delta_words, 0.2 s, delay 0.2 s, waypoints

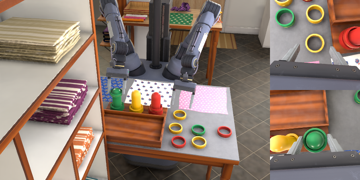R -112 819 1237, -10 87 -48, -98 0 20, 67. L 228 877 1195, -18 87 -47, -93 0 37, 84. Base. Camera 940, -1 55 84, 100 2 0

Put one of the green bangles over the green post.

R right 1 down 6 close 10 L left 1 down 5 near 2 tipaway 0 B500500500
